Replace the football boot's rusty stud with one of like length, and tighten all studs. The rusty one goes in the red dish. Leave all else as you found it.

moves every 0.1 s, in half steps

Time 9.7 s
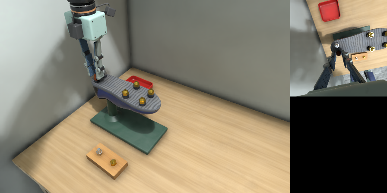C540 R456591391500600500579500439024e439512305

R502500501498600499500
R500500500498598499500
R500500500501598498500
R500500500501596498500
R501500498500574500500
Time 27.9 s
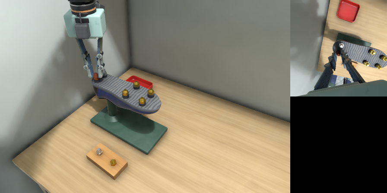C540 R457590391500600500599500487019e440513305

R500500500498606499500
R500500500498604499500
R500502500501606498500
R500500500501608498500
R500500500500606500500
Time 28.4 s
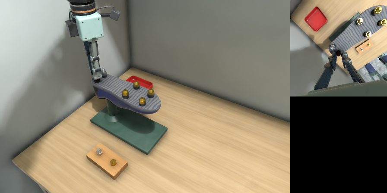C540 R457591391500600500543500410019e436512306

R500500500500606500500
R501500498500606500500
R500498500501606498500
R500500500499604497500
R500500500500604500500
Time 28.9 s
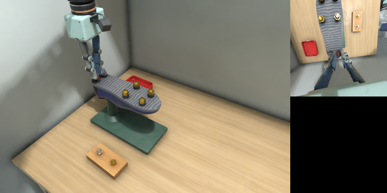C540 R456590391500600500449500414019e432512307

R500500500500608500500
R500500500500600500500
R499500502500578500500
R500500500500552500491
R501500498500524500500
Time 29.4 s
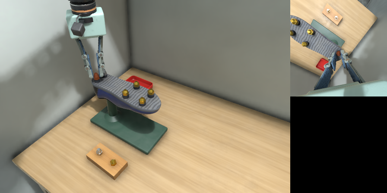C540 R456590391500600500403500477018e429512308

R500500500500502500500
R502500501500482500500
R502500501500460500497
R502500501500430500497
R500500500500406500497
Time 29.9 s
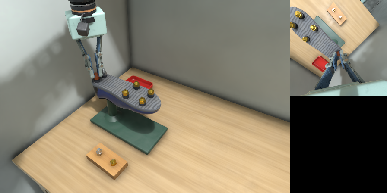C540 R456591391500600500413500451012e430512308

R500500500500396500500
R500500500500390500500e522496491
R500500500500392500500
R500500500501390503500
R500500500499394502500
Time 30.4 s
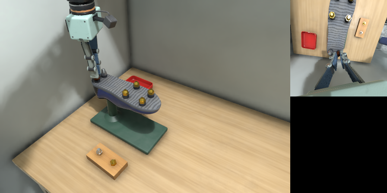C540 R456590391501600500483500401012e435512306

R500500500499392502500
R500500500499392502500
R500500500499390502500
R500500500499390502500
R500500500501392503500
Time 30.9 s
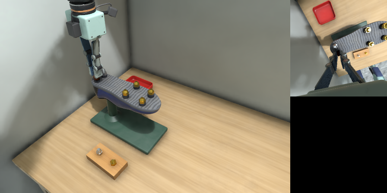C540 R457590391500600500582500442012e439513306

R500500500501392503500
R500500500500392500500
R500500500500392500500
R501500498500390500500
R500500500499392502500
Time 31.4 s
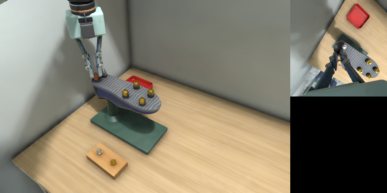C540 R456590391500600500596500529012e443513305

R500500500499394502500
R500500500500392500500
R500500500502390501500
R500500500499392502500
R500500500499392502500
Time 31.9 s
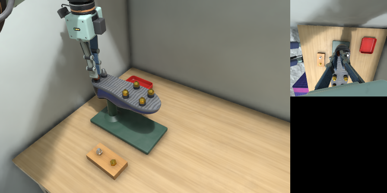C540 R456590391500600500516500599012e447515304

R500500500500392500500
R500500500502392501500
R500500500499390502500
R500500500499402502500e519514498
R500500500500438500500
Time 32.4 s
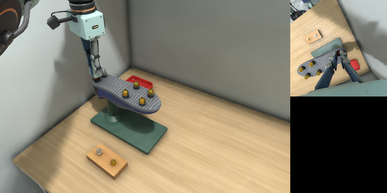C540 R457590391500600499427501568012e450518304

R500500500502476501500
hold
hold
R499500502500516500507
R499500502500536500500
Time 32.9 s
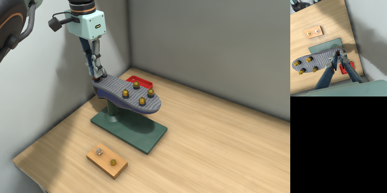C540 R457590391500600500423500563014e451518303

R500500500500566500500
R500500500500592500500
R500500500500602500500
R500500500500606500500
R501500498498606499500
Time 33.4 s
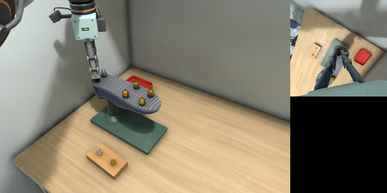C540 R457590391500600500482500598019e448516304

R501500498499608497500
R500500500501604498500
R500500500500606500500
R500500500500606500500
R500500500500604500500
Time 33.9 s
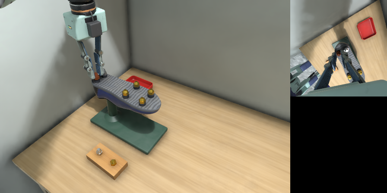C540 R457590391500600500579500561019e444513304

R500500500500606500500
R502500501500606500500
R502500501498604499500
R500498500498604499500
R498500499501606498500e492496503
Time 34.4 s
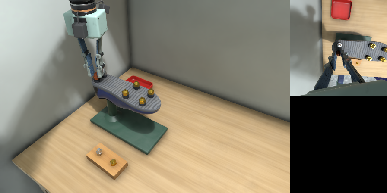C540 R457590391500600500595500468019e440513306

R500500500501606498500
R501500498500606500500
R500500500500606500500
R500500500500606500500
R500500500500606500500
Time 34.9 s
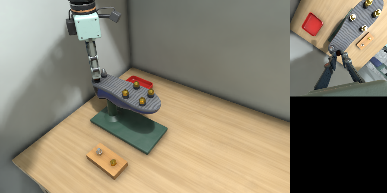C540 R457590391500600500524500403019e436512306

R500500500499604497500
R500500500499606497500
R500500500500606500500
R503500499500604500500
R500500500500606500500
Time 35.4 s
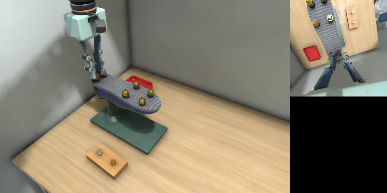C540 R457590391500600500433500426019e432512307

R500500500501602498500
R500500500501578498500
R500500500500552500491
R500500500500524500500
R500500500500502500500
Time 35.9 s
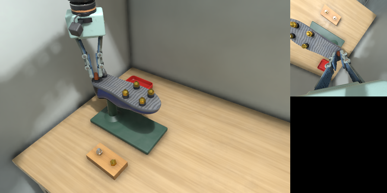C540 R456590391500600500402500480013e429512308

R502500501500480500496
R502500501500460500500
R502500501500432500500
R502500501500406500500
R500500500500394500500
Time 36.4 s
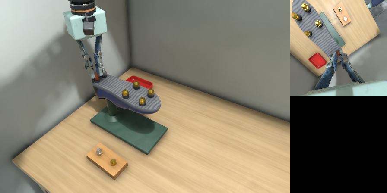C540 R456590391500600500423500436012e431512308

R500500500500390500500
R500500500499392502500
R500500500499392502500
R500500500499394502500
R500500500501392503500
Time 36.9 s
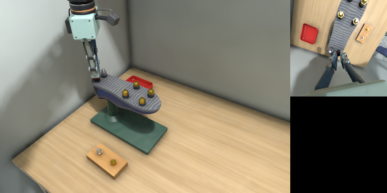C540 R456590391500600500515500401012e435512306

R500500500501392503500
R500500500500392500500
R500500500500392500500
R500500500499394502500
R500500500499394502500
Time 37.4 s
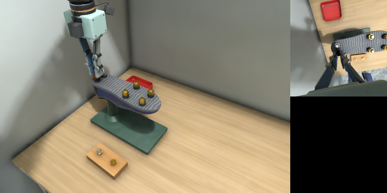C540 R457590391500600500592500460012e439513305

R500500500500392500500
R500500500500392500500
R500500500499394502500
R500500500499392502500e523508494
R500500500502390501500
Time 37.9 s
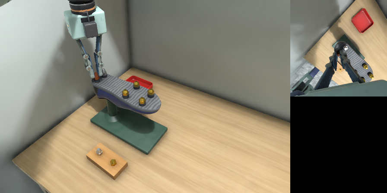C540 R456590391500600500583500556012e444514305

R500500500501390503500
R500500500499392502500
R500500500500392500500
R500500500500392500500
R500498500500390500500
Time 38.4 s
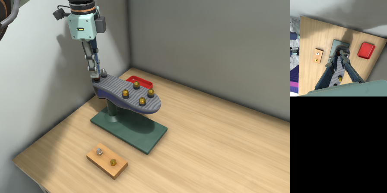C540 R457590391500600500497500600012e448516304

R500496500499390502500
R500496500499392502500
R500496500502400501500
R500496500502438501500
R500498500500476500500
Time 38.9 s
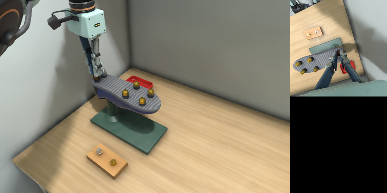C540 R457589391500600500422500563012e451517303

hold
hold
R500478500
R502458501
R505452512505500498500
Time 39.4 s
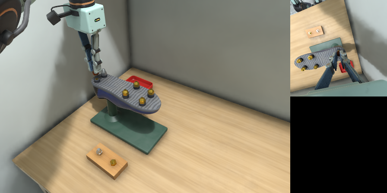C540 R457586391500600500420500560012e450517304

R512462529513502498500
R527480557522502496500
R537500580532502494500
R546514589538504493500
R553522588540504492500
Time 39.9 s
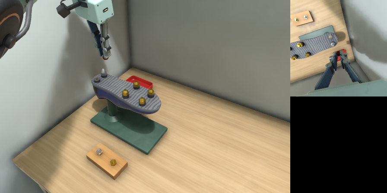C540 R463580405504598518421492560012e450519305

R556532579536502492500
R560544572530500495500
R562558564525500495500
R560566554523500494500
R552576543521500495500
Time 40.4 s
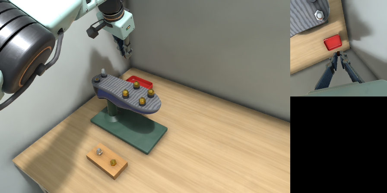C540 R480593425510589545420480557012e455529307

R545584535517500498500
R533594524
R521594516
R511578510
R506560505
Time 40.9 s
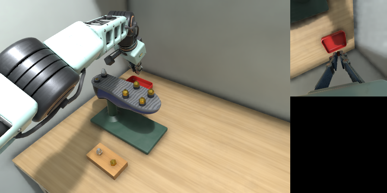C540 R488616431510585551420476555012e458545311

R504536502
R502518501
R501508498
hold
hold
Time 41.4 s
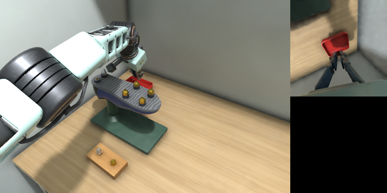C540 R488622431511585552420476555012e458548311

hold
R503518499
R504538497
R503552499501500498500
R503548499
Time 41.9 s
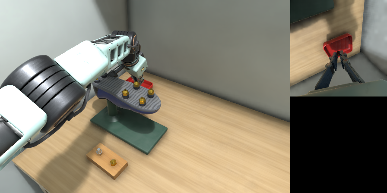C540 R489630431511585552420477555012e459551312

R500540500
R500526500
R500516500
R500508500500500500512
R500504500
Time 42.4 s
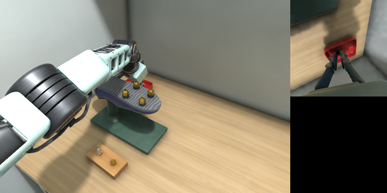C540 R489635431511585552420477555016e459555312

hold
hold
hold
hold
R500476500e507490495
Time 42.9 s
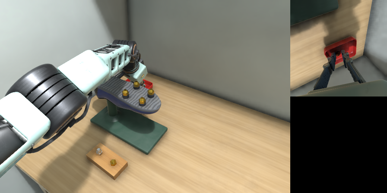C540 R489635431511585552420477555024e458555312

R500452500
R502436496
R497432492499502502500
R494422486498512508500
R488414476498524517500
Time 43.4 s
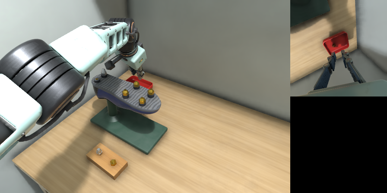C540 R488616429511585551425474560024e460544309

R484410462496532521500
R479406453495538522500
R476408442493544526500
R475420435490548528500
R473432425482556531500
